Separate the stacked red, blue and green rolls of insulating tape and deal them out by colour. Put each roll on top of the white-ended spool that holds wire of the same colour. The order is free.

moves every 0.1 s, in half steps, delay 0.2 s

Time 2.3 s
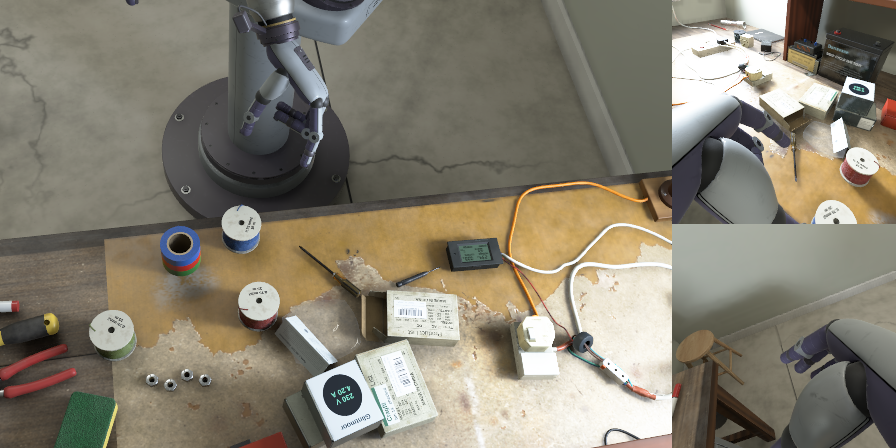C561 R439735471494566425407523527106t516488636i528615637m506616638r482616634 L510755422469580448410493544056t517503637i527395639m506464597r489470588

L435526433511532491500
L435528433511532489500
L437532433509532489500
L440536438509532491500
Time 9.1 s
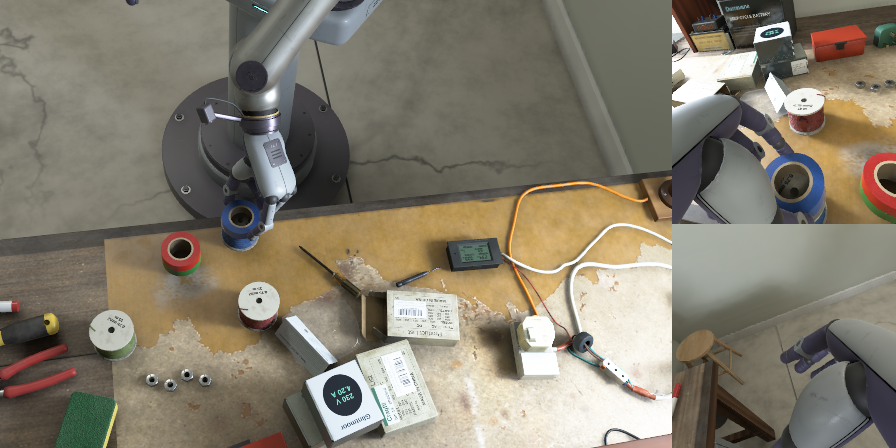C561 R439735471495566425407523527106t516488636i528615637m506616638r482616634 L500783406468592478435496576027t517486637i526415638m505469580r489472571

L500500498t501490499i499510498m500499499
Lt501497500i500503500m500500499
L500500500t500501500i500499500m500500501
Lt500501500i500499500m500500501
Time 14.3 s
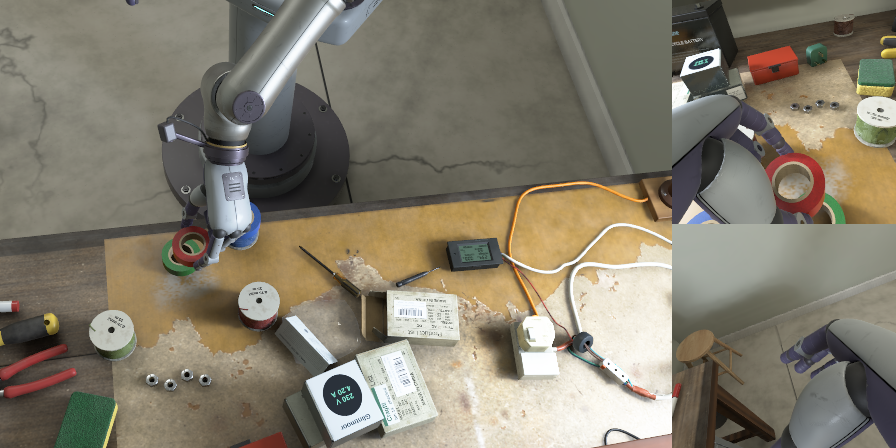C561 R439735471495566425407523527106t516488636i528615637m505616638r482616634 L484778390462591485453495588027t516486637i526415638m505469582r489472572

L582498448500482500500
L577502452500484500500
L565506458500488500500
L545510470
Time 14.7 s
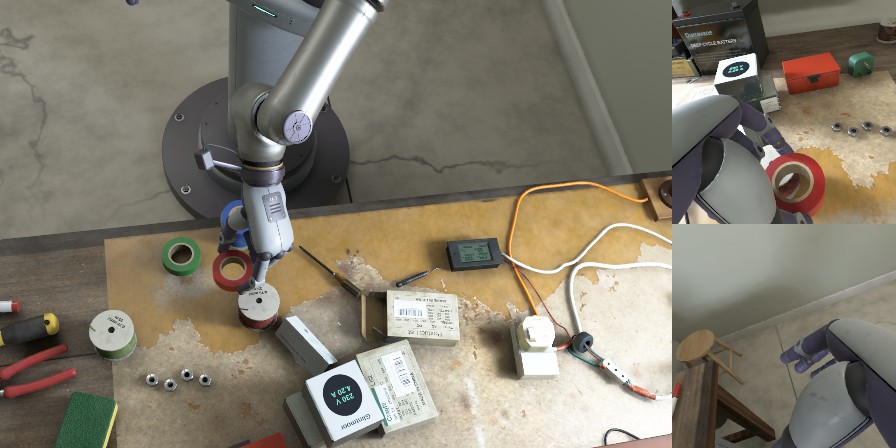C561 R439735471495566425407523527106t516488636i528615637m506616638r482616634 L500777379464591480443495582027t516486637i526415638m505469579r489472571

L526514483498498500500
L511512493
L504506498
hold
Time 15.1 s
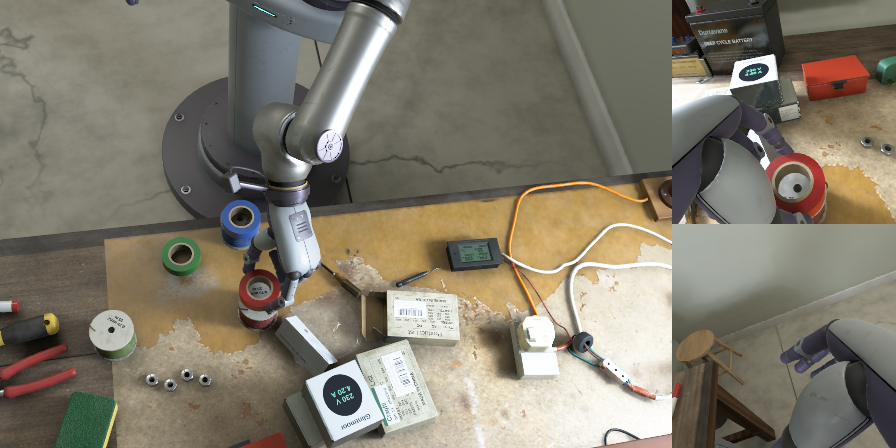C561 R439735471495566425407523527106t516488636i528615637m506616638r482616634 L509779373465591479440495580027t516486637i526415638m506469579r489472571

hold
hold
L498506496
L497512492
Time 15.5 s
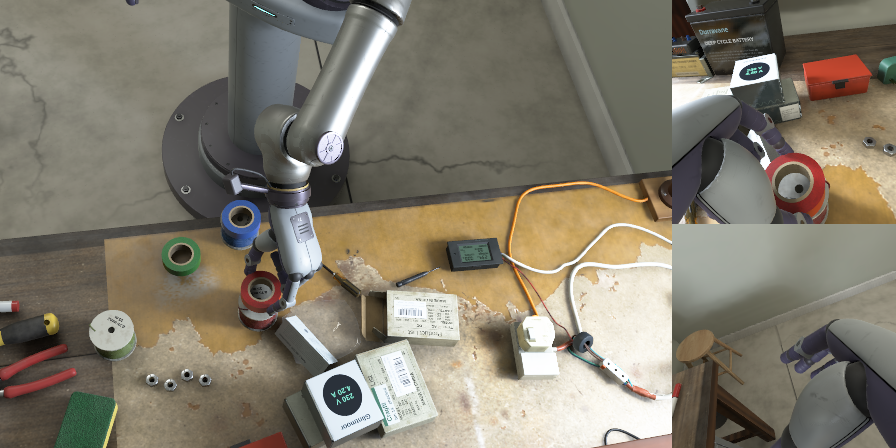C561 R439735471495566425407523527106t516488636i528615637m505616638r482616634 L509780373465591478440495580027t516486637i526415638m505469579r489472571

L499514492
L498512496
L500510498
L500508500
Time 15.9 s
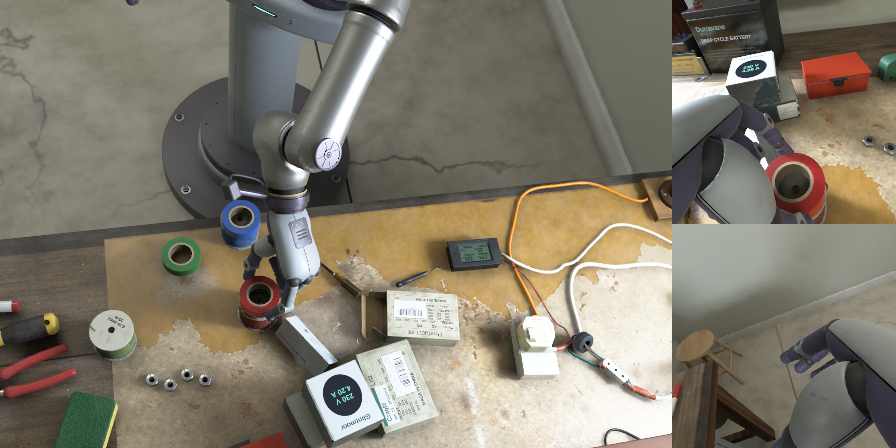C561 R439735471495566425407523527106t516488636i528615637m506616638r482616634 L509782372465591479440495580027t516486637i526415638m506469579r489472571

hold
hold
Lt502490499i499511498
L500502500t501497500i500504500
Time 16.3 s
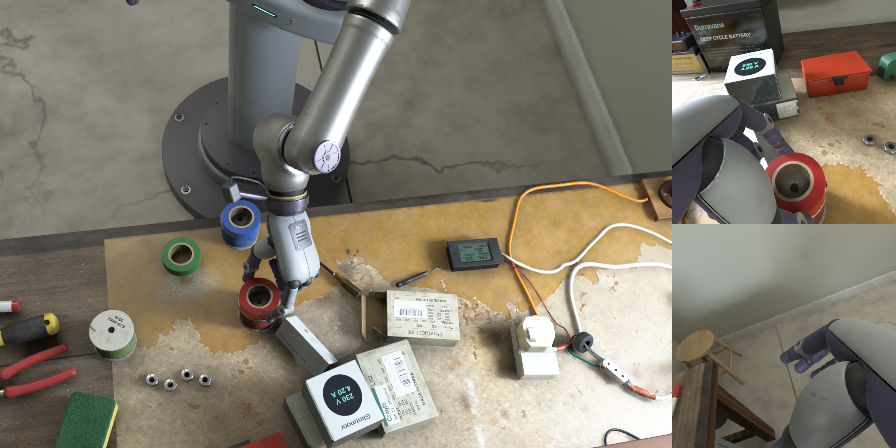C561 R439735471495566425407523527106t516488636i528615637m506616638r482616634 L508783372465591478440495580027t517485637i526414638m506469579r489472571

Lt500501500i500499500
Li500498500
Lt499501500i500498500
Lt499502500i500498500
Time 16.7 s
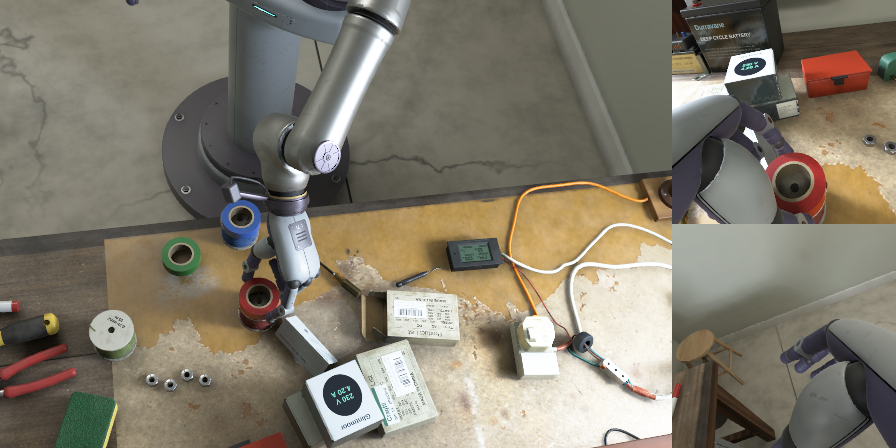C561 R439735471495566425407523527106t516488636i528615637m506616638r482616634 L509783372465591478440495580030t517487637i526413638m505469579r489472571

Lt500506500i501494500m500500503r500500503
L498494500t500510500i501489500m500498510r500499509
L498486502t500513500i501486500m500496512r500499512
L493474505500502500500t500509500i501490500m500497510r500498512
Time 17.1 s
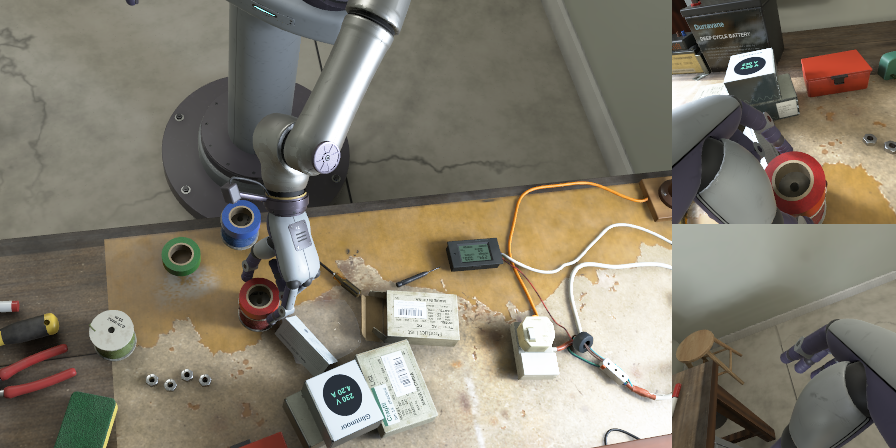C561 R439735471495566425407523527106t516488636i528615637m506616638r482616634 L509783372465591479440495580035t516491637i526409638m505469580r489472572

L485462511500504500500m500497509r500498509
L470460519500508498500m500498508
L455470530500512496500
L440486540500516496500r500500501
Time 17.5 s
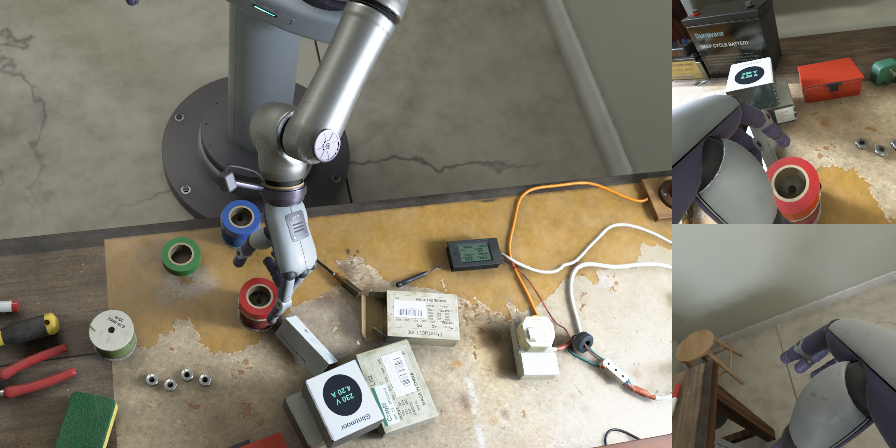C561 R439735471495566425407523527106t516488636i528615637m506616638r482616634 L506776374464591479441496581054t516501637i527397638m505465594r489470586

L427494549500520496500r500500501
L422502552500522496500m500500501
L427508549500520496500
L435516544500518498500
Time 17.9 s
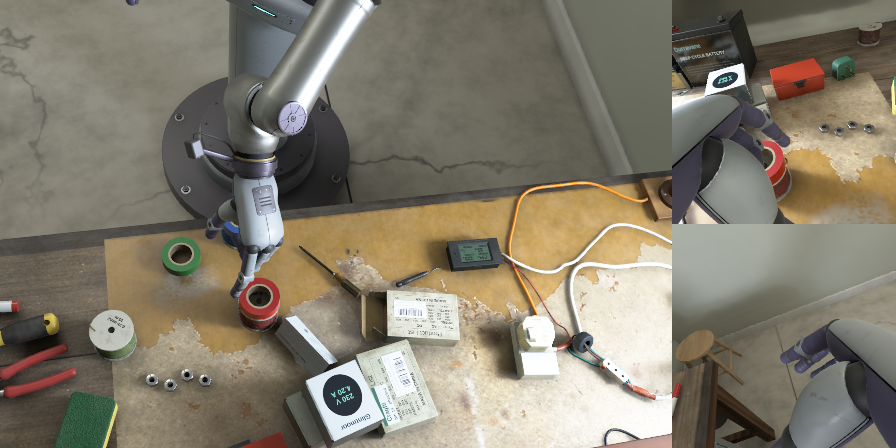C561 R439735471494566425407523527106t516488636i528615637m506616638r482616634 L492774383465592484452497588055t516501637i527397638m505464598r489470588

L446528537500516498500
L461538528500514498500
L474544517500510498500
L485540509
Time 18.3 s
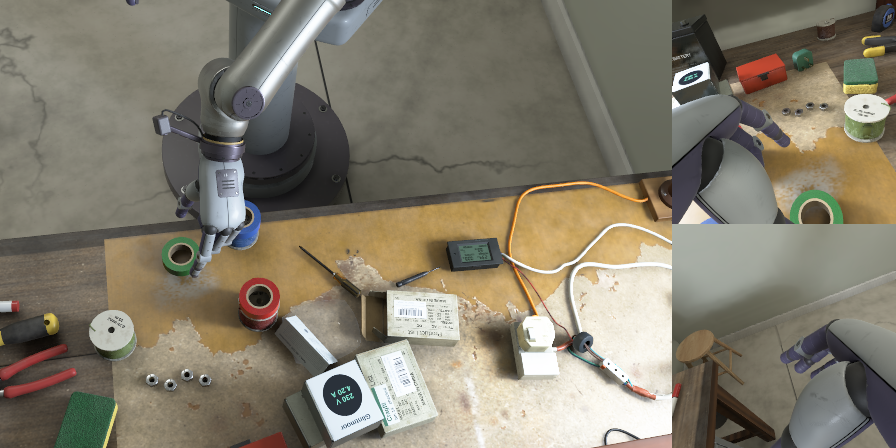C561 R439735471494566425407523527106t516488636i528615637m506616638r482616634 L479778392465593488464499593055t516501637i527397638m506464599r489470588

L494528503
L500516502
hold
hold
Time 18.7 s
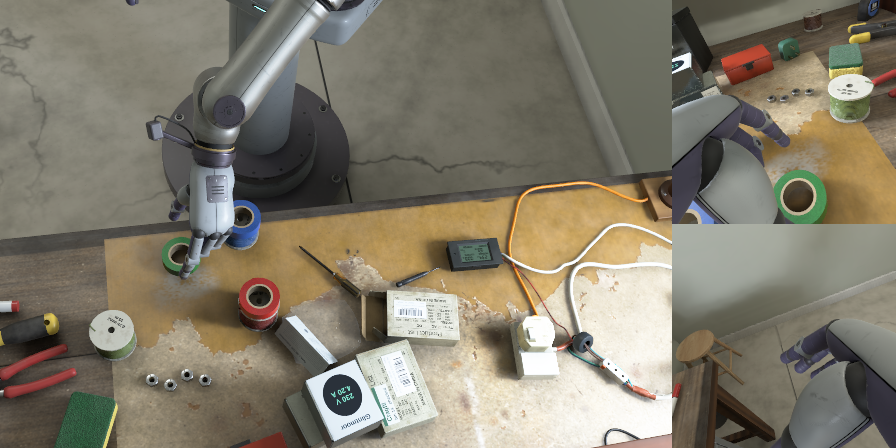C561 R439735471494566425407523527106t516488636i528615637m506616638r482616634 L477786394466593489467499594055t516501637i527397638m505464599r489470588

L500500500
hold
L500506500t500494500i499504500
L500514500
